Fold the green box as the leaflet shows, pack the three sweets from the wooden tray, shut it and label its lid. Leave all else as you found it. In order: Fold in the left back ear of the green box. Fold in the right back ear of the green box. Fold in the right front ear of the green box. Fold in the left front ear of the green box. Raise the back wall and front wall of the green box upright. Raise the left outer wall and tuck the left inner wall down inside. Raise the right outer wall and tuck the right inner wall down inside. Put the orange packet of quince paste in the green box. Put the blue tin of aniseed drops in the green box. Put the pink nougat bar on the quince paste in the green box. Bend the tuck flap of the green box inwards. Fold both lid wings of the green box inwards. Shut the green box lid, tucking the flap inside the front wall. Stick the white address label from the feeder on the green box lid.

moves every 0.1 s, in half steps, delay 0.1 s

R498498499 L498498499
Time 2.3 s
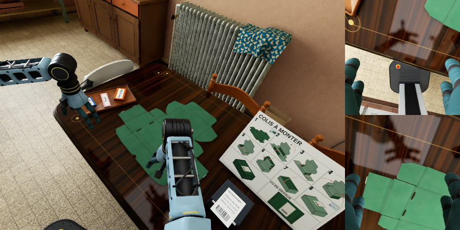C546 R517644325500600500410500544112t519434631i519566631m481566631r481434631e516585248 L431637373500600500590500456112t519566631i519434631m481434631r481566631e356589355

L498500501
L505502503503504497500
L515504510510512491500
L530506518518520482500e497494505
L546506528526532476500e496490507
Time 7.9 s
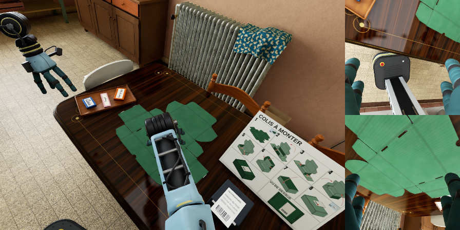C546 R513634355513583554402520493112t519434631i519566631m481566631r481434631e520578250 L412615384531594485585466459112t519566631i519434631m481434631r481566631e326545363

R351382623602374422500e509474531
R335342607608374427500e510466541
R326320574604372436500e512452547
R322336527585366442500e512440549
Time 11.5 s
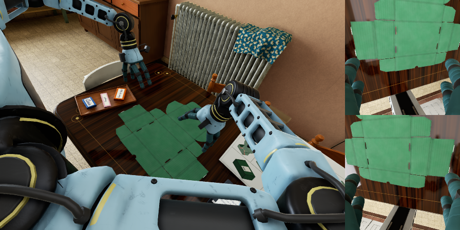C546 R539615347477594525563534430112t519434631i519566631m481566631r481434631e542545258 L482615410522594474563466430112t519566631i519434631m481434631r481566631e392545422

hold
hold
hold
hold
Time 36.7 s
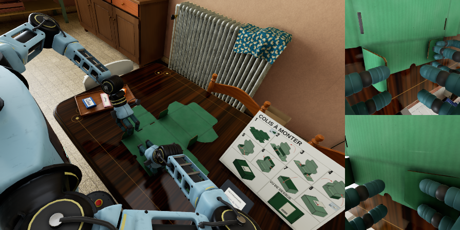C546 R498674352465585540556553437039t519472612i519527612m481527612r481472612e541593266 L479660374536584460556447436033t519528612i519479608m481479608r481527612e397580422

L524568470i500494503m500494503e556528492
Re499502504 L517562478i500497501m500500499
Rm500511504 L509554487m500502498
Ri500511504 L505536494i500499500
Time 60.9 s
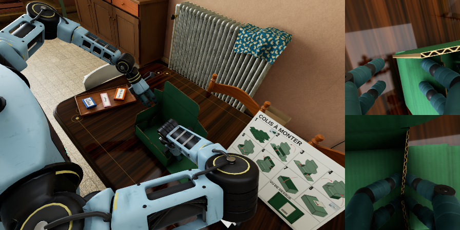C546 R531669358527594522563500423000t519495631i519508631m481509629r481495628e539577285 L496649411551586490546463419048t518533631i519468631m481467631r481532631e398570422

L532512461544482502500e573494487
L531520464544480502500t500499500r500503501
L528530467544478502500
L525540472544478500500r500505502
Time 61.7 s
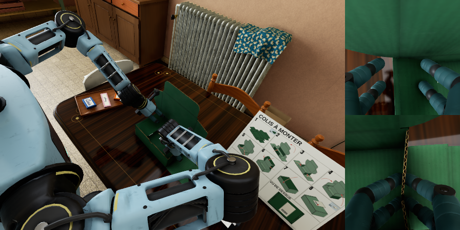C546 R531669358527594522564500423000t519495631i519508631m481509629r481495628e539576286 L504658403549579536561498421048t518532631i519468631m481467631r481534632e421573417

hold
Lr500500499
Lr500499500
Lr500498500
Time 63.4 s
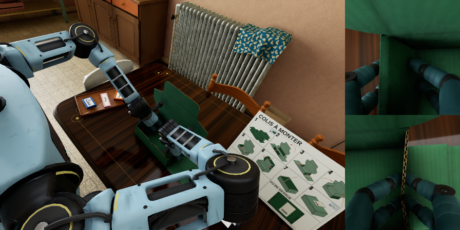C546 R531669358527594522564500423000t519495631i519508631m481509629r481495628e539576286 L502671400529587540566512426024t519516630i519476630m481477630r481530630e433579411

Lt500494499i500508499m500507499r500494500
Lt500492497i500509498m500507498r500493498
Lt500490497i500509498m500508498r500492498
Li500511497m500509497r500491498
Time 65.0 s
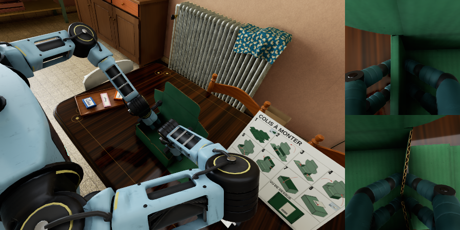C546 R532669358527594522563500423000t520495631i519508631m481509629r481495628e539576285 L501671402529588538566511426004t518508628i519488628m481490628r481511626e431579412

L499498498504500493500i500517492m500515492r500490495
L498498501508500479500t500491496i500513494m500511495r500494497
L497498503511502466500t500494497i500509496m500508497r500498499
L495500506512502457500t500495498i500506498m500504498r500501500
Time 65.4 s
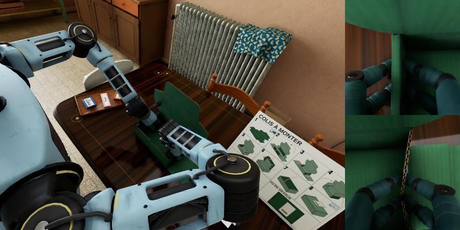C546 R532669358527594522563500423000t520495631i519508631m481509629r481495628e539576285 L502671402534585540566509426004t518508628i519488628m481490627r481510626e431579412

L495502504515502458500t500496498i500503499m500502499r500503501
L492508502515500464500t500496498i500501499m500501500r500504501
L494512500515500473500t500491498i500503500m500504500r500500501
L493516498513500481500t500492497i500504499r500500501
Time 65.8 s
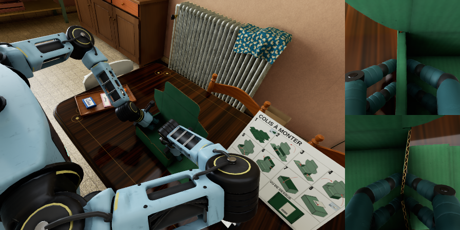C546 R532669358527594522563500423000t520495631i519508631m481509629r481495628e539576285 L502671403550574545567501425006t518510629i519488628m481488628r481513627e427583414

L493520498513500486500t500493498i500506498m500506498
L493522498i500506498m500506498
Lr500501501
Li500505498m500505498
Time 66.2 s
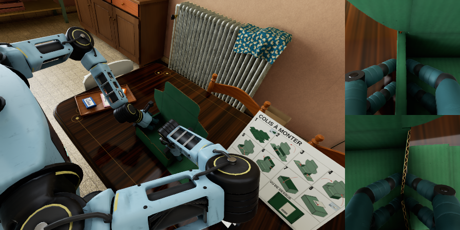C546 R532669358527594522564500423000t520495631i519508631m481509629r481495628e539576286 L502671402552572546567500425006t518509630i519488629m481488629r481513628e426584414

hold
Lt501494498
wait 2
Rt499512494i500480490m500494498r500505498 Lt500488494i500514494m500514494r500491496
Rt500501500i500501500m500499500r500501500 Lt500481489i500526486m500526486r500479489
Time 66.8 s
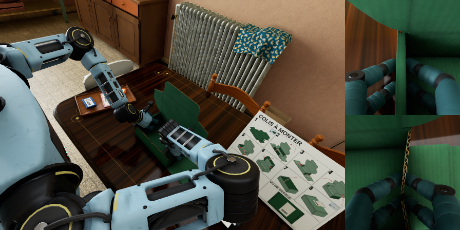C546 R532669358527594522564500423000t520495631i519508631m481509629r481495628e539576286 L502671402552572546567500425005t519509630i519487629m481488629r481514628e426584414

Rt500498500i500502500m500502500r500498500 Lt500478486i500530481m500530481r500476486
Rt500496500i500504500m500504500r500496500 Lr500480488
R499504498498502501500t499486499i500509499m500511500r500488501
Rt499474499i500523499m500525501r500474502
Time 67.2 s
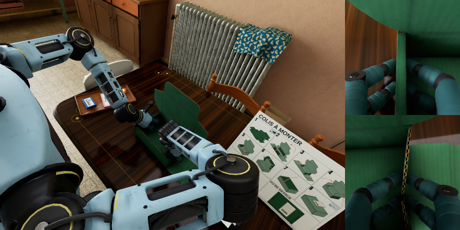C546 R531670358526594522563500423004t520492631i519512631m481513629r481492628e539577286 L502671402552572546566500425003t518508629i519489629m481489628r481509626e426584414

Rt499478500i500520500m500520501r500479502
R498498501500500500500t500488500i500513500m500510501
hold
Ri500501500
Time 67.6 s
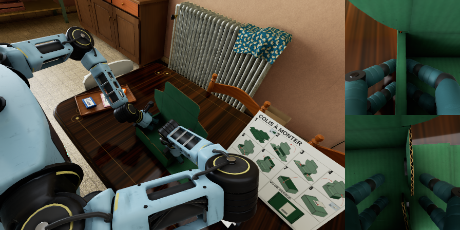C546 R531670358527594521563500422046t519469631i519531631m481532631r481471630e539577286 L502671402552572546566500425003t518508629i519489629m481489628r481509626e426584414

Rr500498500
hold
R498478501497498503500
R498440499491496511500
R502406493487492520500
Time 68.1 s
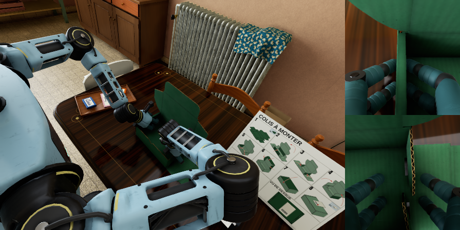C546 R531670358526594521563500422047t519468631i519532631m481532631r481468630e539576286 L502671402552572546566500425003t518508629i519489629m481489628r481509626e426584414

R514390485489490526500
R535402469499488532500 L488516510509498489500
R563432452514488533500 L476508526507498488500e480504510
R586462437527488536500 L468500541505498488500
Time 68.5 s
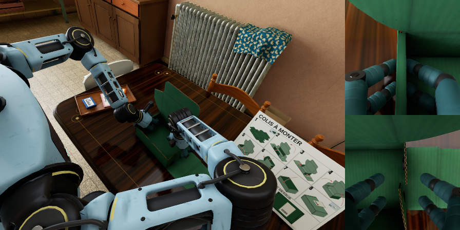C546 R533655356514598517566503425047t519468631i519532631m481532631r481468630e541570278 L502671402552572546566500425003t518508629i519489629m481490628r481509626e426584414

R600484429535490534500m500501500 L461492551503500489500
R603492426539490532500 L463484557502500491500t500479488m500526483r500477487e433502526
R606498427541490532500 L463480559498502494500e417502529
R592508437540490530500 L464472556494500495500e412504526
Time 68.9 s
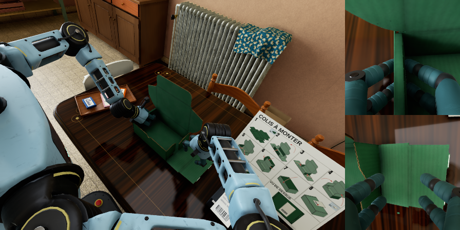C546 R545650347496595530568525431047t519468631i519532631m481532631r481468630e541574256 L497670407553572545567497426003t519508629i519489629m481492628r481511627e419582418

R572526460535492527500e492540467 L470466553492500494500e410504520
R547540482532494522500 L477458550489500493500e413504515
R531548499527494519500 L485452548488500489500e422496511
R518544505519496515500 L490458538488500489500e437496506
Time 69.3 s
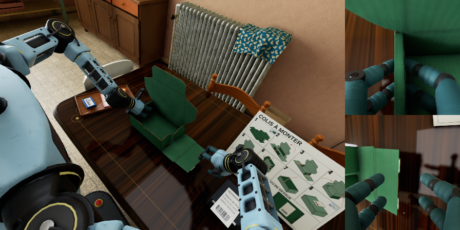C546 R559652339478585548565549442047t519468631i519532631m481532631r481468630e539581247 L492666416555572543567494426003t519508629i519489629m481491628r481510627e404582421

L495470524e461496503
Le484498501
hold
hold
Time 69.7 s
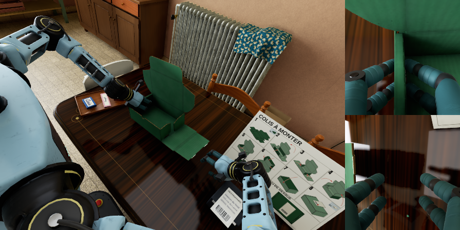C546 R562658340470578556561560449047t519468631i519532631m481532631r481468630e540585249 L491660422558571539566486426003t519508629i519489629m481491628r481510627e397582422

hold
Li500529482m500527481r500479488
hold
hold
R496498501
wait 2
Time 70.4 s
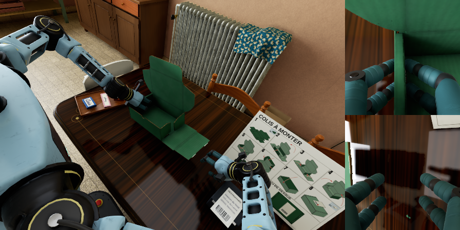C546 R562658340470577556561560449047t519468631i519532631m481532631r481468630e540585250 L491660422558571539566486426003t519508629i519489629m481491628r481510627e396581422

hold
hold
R488502516502500501500
R479504533507498504500
R471506544508498506500
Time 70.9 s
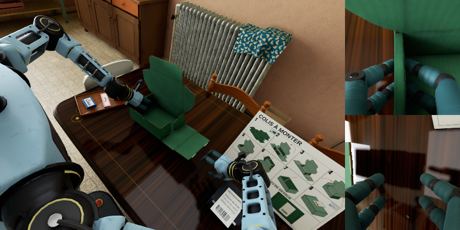C546 R562658340470577556561560449047t519468631i519532631m481532631r481468630e540585250 L491660422558571539566486426003t519508629i519489629m481491628r481510627e396581422

R471506542511498507500 L498502499
R474508533508498506500 L499510498503502503500
R480512523507498504500 L499520498507502508500
R480516518506500505500 L501530496510504512500
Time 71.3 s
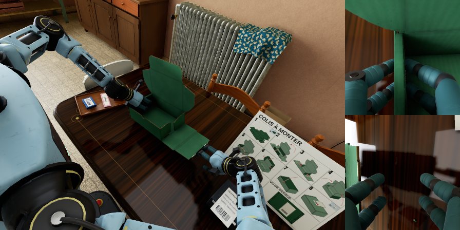C546 R557659347467574559559565453047t519468631i519532631m481532631r481468630e540588253 L491660422558571539566486426003t519508629i519488629m481491628r481511627e397582422

R482518518 L501534496512504513500
R479520521503500503500t499499501r500500501 L500536494512504513500
R478520523503498503500 L501536496512504513500
R476520524503498503500 L500536494512504513500
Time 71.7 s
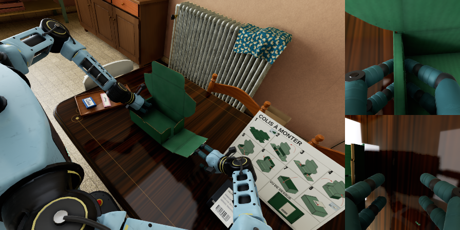C546 R555662350465571561558568454047t519468631i519532631m481532631r481468631e540590255 L491665422554573543566495425003t519507629i519488629m481491628r481511627e402583422

R476516524 L501534496512504513500
R471496523499500498500 L501524496509504510500
R466470525496502495500
R462452528493502490500t501499500 Lt500480488m500527481r500478487
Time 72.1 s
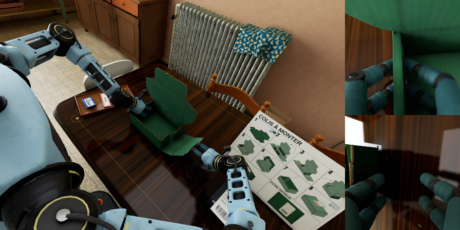C546 R551665354463570561557569456047t518468632i519532631m481532631r481468631e540592258 L492671422549574546565504424003t519507629i519488629m481492628r481511627e407586421

R459446531490504486500
R457446538487504483500e509438522
R458446542486506479500t500499499 Le508494500
R457452544487506477500
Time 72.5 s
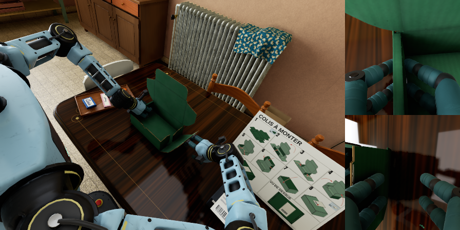C546 R546658358468574559560564452048t519468632i519532631m481532631r481468631e542585259 L492671422549574546564505424003t519507629i519488629m481492628r481511627e408586421

R455458547488506474500
R453466551492506473500
R451472554493506471500
R451482554494508466500e486432581
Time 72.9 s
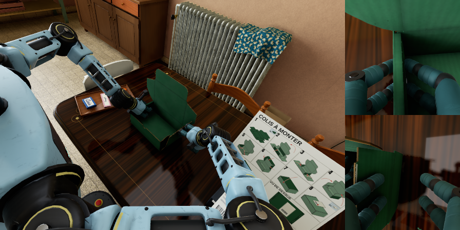C546 R539651366481582554567551446048t519468631i519532631m481532631r481469631e542575266 L492671422549574546564505424003t519507629i519488629m481492628r481511627e408585421

R453492551494510460500e482442587
R456500548494514458500t500501500e480464587
R461506543491516457500r500498499e479488585
R466512539491520457500r500495500 L498502499500500500500
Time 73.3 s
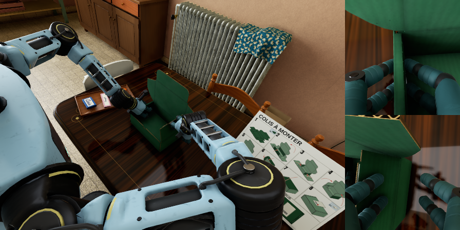C546 R533649373498586552572537442048t519467631i519532631m481532631r481470631e540565279 L492671422549574546564506424003t519507629i519488629m481491628r481511627e409584421

R469518536491522457500
R472528533491522457500r500490501
R475538528493522456500r500490501
R479552521498520459500r500490501
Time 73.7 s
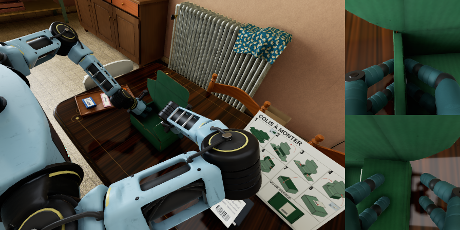C546 R528652379526585545572514432047t519468631i519532631m481532631r481472630e535565293 L492671422548574547565506424003t519507629i519488629m481491628r481511627e409584420

R486560515506516465500r500492501
R490548507507510475500r500494501
Rr500497501
R498512499r500500501
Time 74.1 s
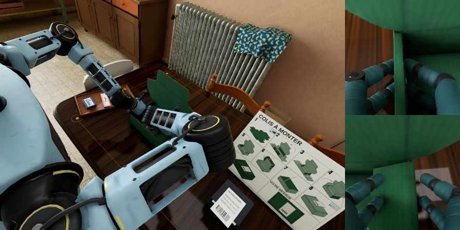C546 R526659382544579542567502426047t519468631i519532631m481532631r481464631e530571305 L492671422548574547565506424003t519507629i519488629m481491628r481511627e409584420

Rr500502501
Rr500503501
Rr500504500
Rr500505500
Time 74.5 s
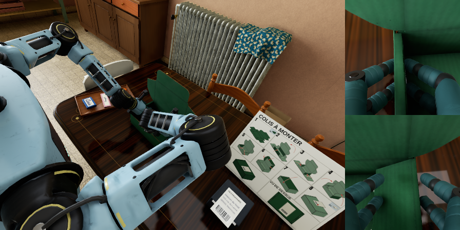C546 R525661383548576543567500425047t519468631i519532631m481532631r481463632e529573306 L492671422548574547565506424003t519507629i519488629m481491628r481511627e409584420

R502502499t500505500i500495500m500495500
R502512501495496504500r500505499
R506522505489494505500i500495500m500495500
R507532504481494508500t500504500i500495500m500501500r500505499
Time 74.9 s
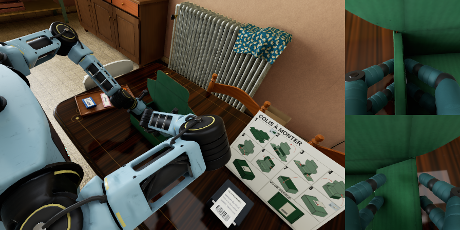C546 R525661383548577543567500426041t519472631i519529631m481530631r481464632e529573306 L492671422548574547565506424003t519507629i519488629m481491628r481511627e409584420

R509536502478496509500t500504501i500499500m500501500r500500499
R508538500478498509500t500504500i500500499r500498500e495530510
R509536495477500507500t500504500i500501500e495534510
R508530493478502504500t500505500
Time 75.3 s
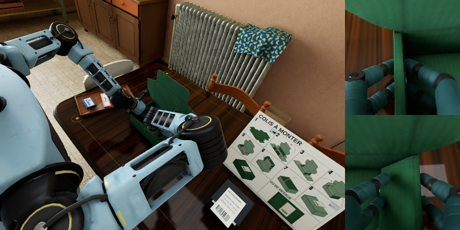C546 R526666383544582537569496427036t519476631i519528631m481530631r481466630e528575308 L492671422548574547565506424003t519507629i519488629m481491628r481511627e409584420

R507522494480502502500
R505514494t500503499i500493499m500493499r500507500
R505508494t500504498i500490498m500491498r500510499
R505504494499500502500t500505498i500490498m500490498r500510499
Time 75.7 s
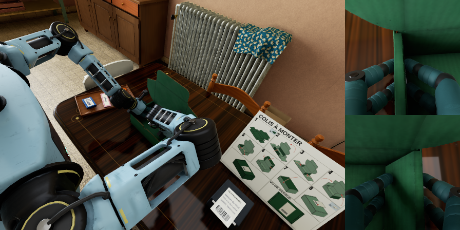C546 R528671382542587526568489428031t519480631i519528631m481529631r481465631e527579309 L492671422548574547565506424003t519507629i519488629m481491628r481511627e409584420

R505500494r500507499
R503498495503500503500t500505499i500495499m500495499
R501498496502500501500t500506499i500494499m500495499r500505499
Rt500507499i500493498m500494499r500506499
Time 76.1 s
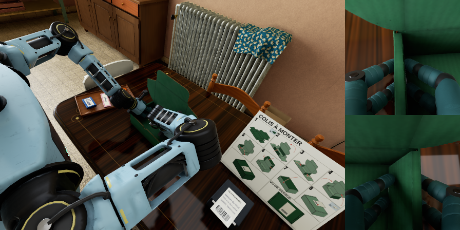C546 R528671382541588525568489428021t519483630i519520630m481520629r481473630e527579309 L492671422548574547564506424003t519507629i519488629m481491628r481511627e409584420

Rt500508498i500491498m500494499r500507499
Rt500509497i500490497m500492498r500509498 Lt499480489i501529482m501527481r501477487
Rt500510497i500488496m500491497r500509498
Ri500487496m500490497r500509498
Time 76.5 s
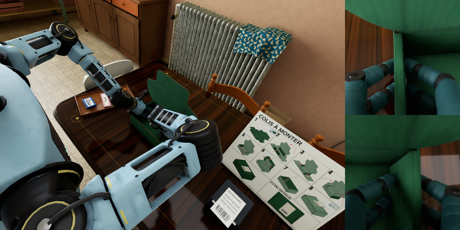C546 R528671382540588526569490428018t519485630i519519630m481518629r481476630e528579308 L492671422548574547564506424003t519507629i519488629m481491628r481511627e409584420

Rt500510496i500486495m500489496r500510497
R501498498t500511496i500484495m500487496r500511497
Rt500512496i500483494m500486495r500512497
Rt500513495i500482493m500485494r500513496
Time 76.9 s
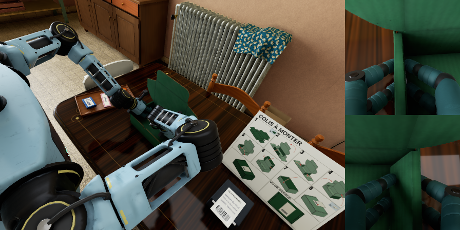C546 R528671382540588526569490428017t519485630i519519630m481517629r481477630e528579308 L492671422549574547564506424003t518507629i519488629m481491628r481511627e409584420

R501500498i500482493m500485494r500514496
Rt500513494i500481492m500484493r500514495
Rt500513494i500480492m500483493
Rt500513494i500480491m500483492r500511496
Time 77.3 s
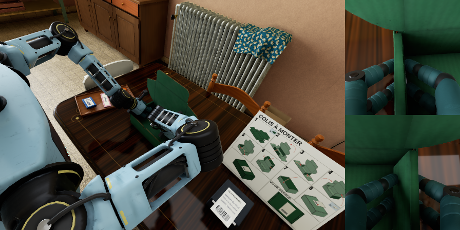C546 R529671381541588526569490428012t519488629i519517629m481515629r481481629e528579308 L492671422549574547564506424003t518507629i519488629m481491628r481511627e409584421

Ri500481491m500484492
Rt500513495i500480491m500483492r500514495
Rt500515494i500479490m500481491r500514494
Rt500515493i500478489m500480490r500514493
R496498501504500505500t500515492i500476487m500478488r500515492
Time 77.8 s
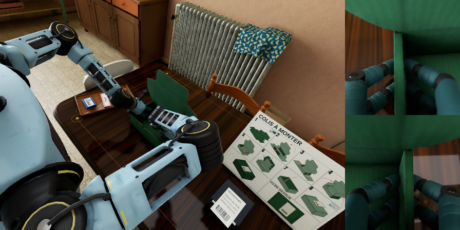C546 R529671381541588526568489428003t519493628i519512628m481511628r481490627e528579308 L491671422548574547565506424003t518507629i519488629m481491628r481510627e409584421

R498496501509500508500t500516492i500474486m500477487
R498496501512500511500t500517491i500473485m500476486r500516491
R500494500514500513500m500475485r500517490
R499494498517500514500t500518489i500473484m500474484r500518489
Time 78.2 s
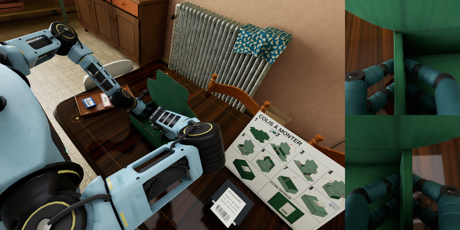C546 R529671381538588528569494428003t519493629i519512628m481511628r481491626e529579306 L491671422548574547565506424003t518507629i519488629m481491628r481510627e409584421

R499496498517500516500t500519488i500472483m500473483r500519488
R499496498517500516500
R499496498515502516500
R499494498517502516500t500521488i500474485r500520488
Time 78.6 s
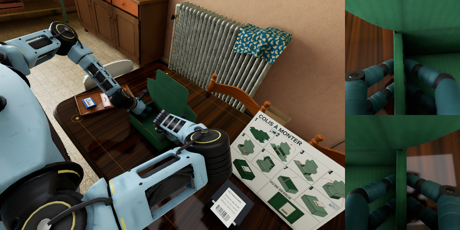C546 R529671381531588536569504428003t519491629i519510628m481510628r481491626e532579301 L491671422549574547565506424003t518507629i519488629m481491628r481510627e409584421

R499494498517502516500
R499494498517502516500
R500494500517502514500i500477486r500520487
R500496500512502511500
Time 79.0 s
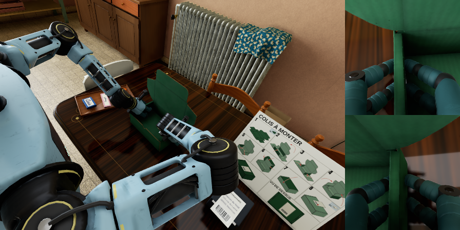C546 R529671381525587542569515429002t518490630i519509628m481511628r481491627e535580297 L492671422549574547564506424003t518507629i519488629m481491628r481510627e409584421

R500496500509502508500
Ri500478488m500473484
hold
hold
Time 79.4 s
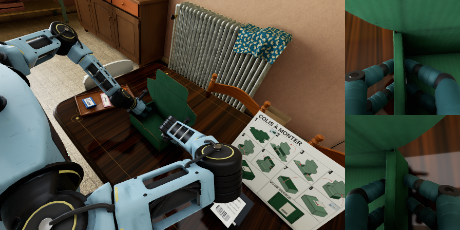C546 R529670381521586546568521430002t518489630i519508627m481511627r481491627e536581294 L492671422549574547564506424003t518507629i519488629m481491628r481510627e409584421

R499500502503504491500
R499500502504504478500t501519490i500486494m500479490r500514492
R499502502503506468500t501516492i500491496m500484493r500509494
R499500502504506463500t501513494i500494498m500488496r500506497
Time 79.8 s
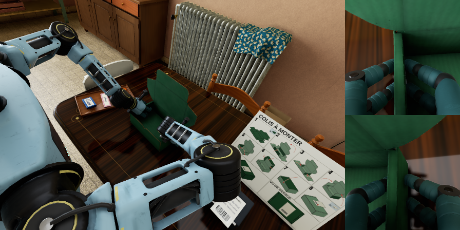C546 R530671381527585546569516430003t518489630i519509628m481511627r481491627e536581295 L492671422549574547564506424003t518507629i519488629m481491628r481510627e409584421

R499502502503506460500t500512495i500496499m500491498r500503498
R501502502505506461500t500510496i500497499m500494499r500502499
R500506500508504464500t500509496i500497498m500495498r500501499e480518533
R499510498515504473500i500497499m500495499r499500500
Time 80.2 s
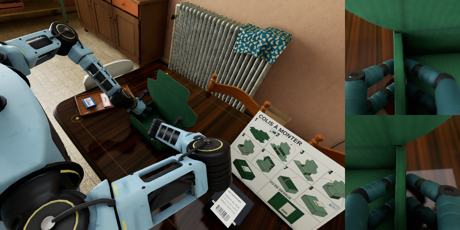C546 R530671381542578545570504428005t518490630i519511630m481511628r481490626e533583300 L492671422549574547565506424003t518507629i519488629m481491628r481511627e409584421

R499512496515502479500i500497499m500496499r500499500
R498518494514502485500t500507497i499498499m499497499
R498520494t500506498i500494497r500498502
R498522494511502488500
